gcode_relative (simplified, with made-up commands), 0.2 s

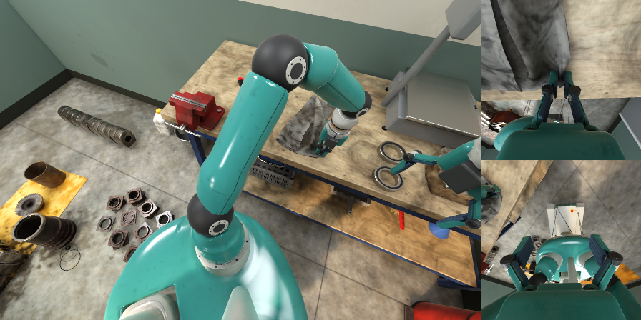R 435 54 263, 0 0 -100, 0 -100 0, 96. L 498 303 18, 0 0 -100, 65 -76 0, 10. Camera 84 62 595, 18 47 -86, 93 -36 0

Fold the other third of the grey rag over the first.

T2 G91 G1 X-8.4 Y6.3 Z14.0 A0.1 B0.0 C0.5 S4.9
